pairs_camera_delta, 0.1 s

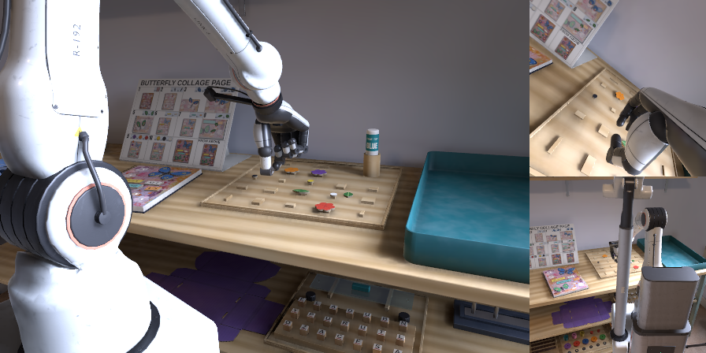R 24 -8 962, 4 95 31, 39 -30 87, 8, tips 25 45 155, 25 88 157, 9 62 105, -14 57 93, -30 55 84. Base. Camera 353, -4 -95 -31

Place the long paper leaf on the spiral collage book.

position x=+45 y=+5 z=-9 rotation rx=-0.1 ry=+0.2 rz=-0.6 grip=-1 thumb thumb_x=+0 thumb_y=+0 thumb_z=+1 index index_x=+0 index_y=+0 index_z=+0 middle middle_x=+0 middle_y=+0 middle_z=+0 ring ring_x=+0 ring_y=+0 ring_z=+0 little little_x=+0 little_y=+0 little_z=+0 | base forward=+0 left=+0 turn_left=+0.0
